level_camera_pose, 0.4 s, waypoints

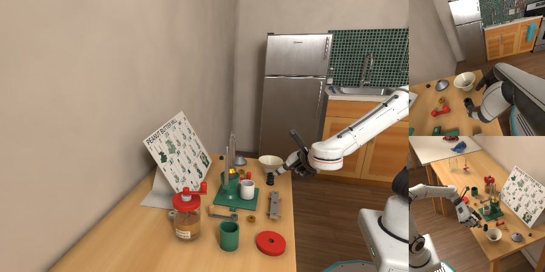R 307 484 926, -53 71 47, 66 -1 75, 32, tips 21 30 177, 21 104 178, 9 61 105, -14 57 94, -30 55 85. Base. Camera 568, 0 34 94, 100 1 0
R577621481447571547566499575032t500500500i500500500m500500500r500500500l500500500 B500500500

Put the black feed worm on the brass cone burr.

R575623483448571547567499575032i500500499m500500499l500499500
